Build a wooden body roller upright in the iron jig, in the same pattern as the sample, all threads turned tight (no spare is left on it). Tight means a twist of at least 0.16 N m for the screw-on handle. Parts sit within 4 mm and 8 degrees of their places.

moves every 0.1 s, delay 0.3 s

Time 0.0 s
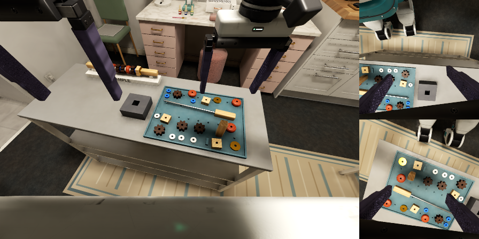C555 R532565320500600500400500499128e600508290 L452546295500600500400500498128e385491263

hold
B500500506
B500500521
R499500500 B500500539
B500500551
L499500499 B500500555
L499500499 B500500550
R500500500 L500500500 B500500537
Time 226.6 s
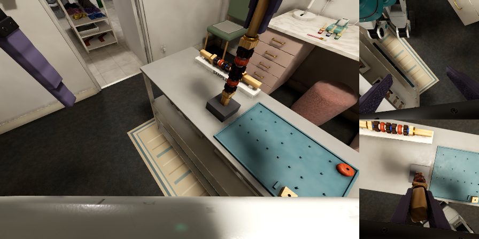C555 R549540354500600500562500422031e582489289 L432546289500600500401500488128e372503250

hold
R499500500500501500528
hold
hold
hold
R495500495
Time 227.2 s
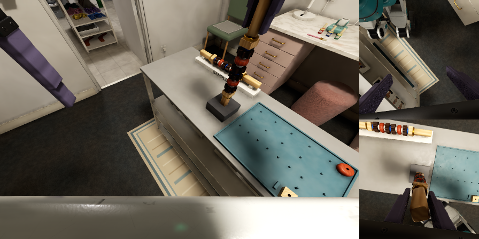C555 R549540354500600500561500421053e581489289 L432546289500600500401500488128e372503250

R484499488
R475497477500500500540
R470496467500500500540
R475497457500500501540e512484480
R486497450500500501540e520484475
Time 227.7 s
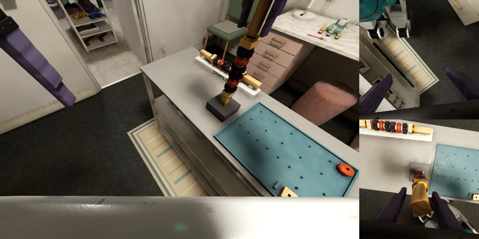C555 R546540352500600500561500421059e582488288 L432546289500600500401500488128e372503250

R494497446499500500540
R496497446499500500528
R497498453
R498498463
R499499476
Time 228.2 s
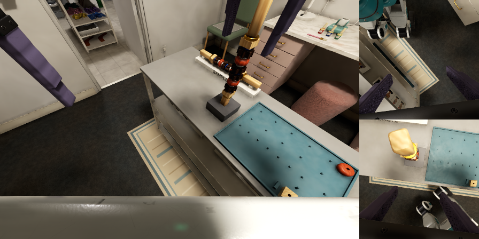C555 R536538328501600501561500421099e590480277 L432546289500600500401500488128e372503250

hold
R500500498
hold
hold
hold
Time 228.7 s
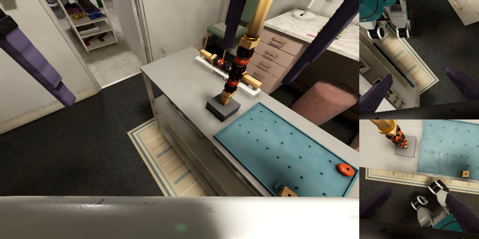C555 R535538311500600501561500421127e597478269 L432546289500600500401500488128e372503250

hold
hold
hold
hold
hold
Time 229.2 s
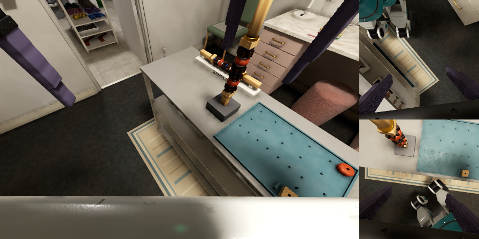C555 R535538311500600500561500421127e597478270 L432546289500600500401500488128e372503250

hold
hold
hold
hold
hold
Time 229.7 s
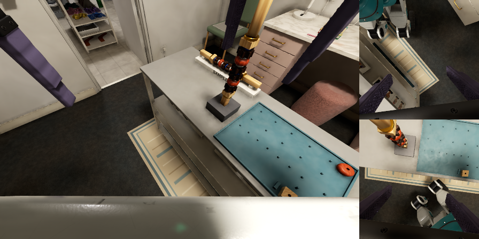C555 R535538311500600500561500421127e597478270 L432546289500600500401500488128e372503250

done
